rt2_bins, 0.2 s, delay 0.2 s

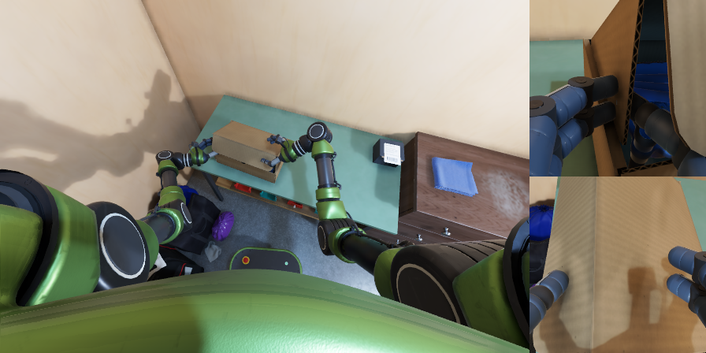R 558 26 959, 37 73 -57, 93 -29 23, 75, tips 0 -47 145, 12 46 147, -12 46 147. L 630 274 888, 82 -54 -20, -55 -83 0, 0, tips 0 8 145, 12 -7 145, -12 -7 146. Base. Camera 95 6 1661, 44 3 -90, 7 -100 0

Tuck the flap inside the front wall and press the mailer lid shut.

0 130 127 127 124 115 127 116 128 128 128 128 126 128 128 127 128 128 128 128 128 128 128 254 128 128 128 128 128 128 128 128 128 128 128 128
